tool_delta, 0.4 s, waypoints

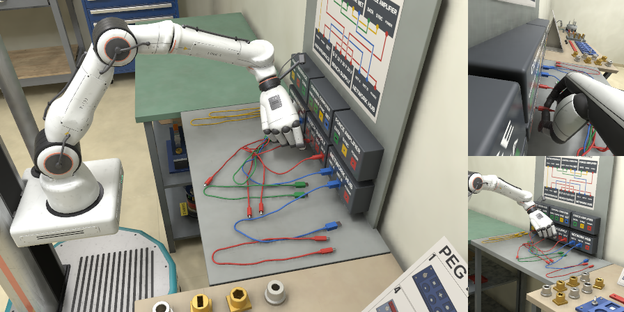R 188 727 969, 43 90 1, -2 2 -100, 0, tips 24 53 153, 26 79 156, 9 64 88, -14 62 79, -31 59 72. Base. Camera 775, -2 62 78, 100 3 0

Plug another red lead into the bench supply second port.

R477506488500500500500t503515493i503486493m500501498r500501498l500501499 B500500500
